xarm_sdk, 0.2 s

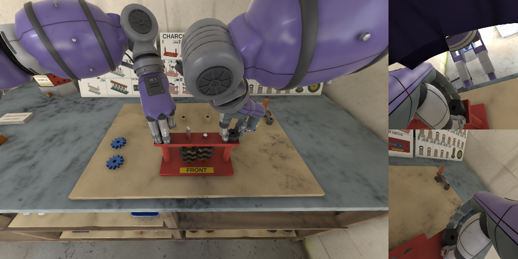R 430 -99 150, 0 1 -100, 51 -86 -1, 28, tips 15 23 125, 24 66 126, 6 67 125, -10 40 63. L 429 86 151, 0 -2 -100, 93 37 0, 26, tips 17 -25 124, 24 -65 125, 7 -66 125, -10 -42 58. Base. Head 0 45. Camera 187 1 407, 71 0 -71, 0 -100 0
right.set_servo_cartesian([429.7, -99.2, 150.1, -179.7, 0.0, 30.5])
right.set_gripper_position(250)
right.move_thumb(15.4, 23.5, 124.8)
right.move_index(23.8, 66.3, 125.6)
right.move_middle(5.8, 67.1, 125.0)
right.move_ring(-10.0, 40.4, 63.1)
left.set_servo_cartesian([428.5, 86.2, 151.5, -179.8, 0.9, 111.5])
left.set_gripper_position(228)
left.move_thumb(16.7, -25.2, 124.3)
left.move_index(24.0, -65.4, 125.4)
left.move_middle(6.7, -66.5, 124.9)
left.move_ring(-9.9, -42.5, 57.9)
base.move(0.0, 0.0, 0.0)
head.move(-0.1, 45.0)

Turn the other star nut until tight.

right.set_servo_cartesian([429.7, -101.2, 150.3, -180.1, 0.2, 19.5])
right.set_gripper_position(237)
right.move_thumb(16.5, 23.5, 124.8)
right.move_index(23.1, 65.2, 125.3)
right.move_middle(5.8, 67.1, 124.8)
right.move_ring(-10.0, 40.4, 63.2)
left.set_servo_cartesian([427.5, 84.4, 150.5, -180.0, 0.4, 100.0])
left.set_gripper_position(206)
left.move_thumb(16.7, -26.2, 124.3)
left.move_index(23.0, -66.4, 125.4)
left.move_middle(6.7, -67.5, 124.9)
left.move_ring(-9.9, -41.5, 58.9)
base.move(0.0, -0.1, 0.0)
